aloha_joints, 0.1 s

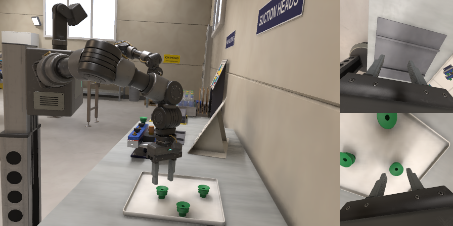R joints 111 61 -130 97 -68 7 7, 476 -500 66, 0 0 -100, -89 -46 0, 52. L joints 119 45 -125 98 -74 18 35, 528 390 167, 0 0 -100, 97 -25 0, 61. Torso joints 700. Base. Camera 328 -1397 450, 17 97 -18, 98 -16 7
[2.074, 0.789, -2.182, 1.709, -1.289, 0.314, 0.608, 0.55, 1.934, 1.061, -2.261, 1.697, -1.183, 0.127, 0.125, 0.47, 0.700, 0.000, 0.000, 0.000]

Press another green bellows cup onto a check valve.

[2.074, 0.788, -2.182, 1.708, -1.289, 0.315, 0.608, 0.55, 1.911, 1.058, -2.263, 1.689, -1.162, 0.119, 0.097, 0.47, 0.700, 0.000, 0.000, 0.000]
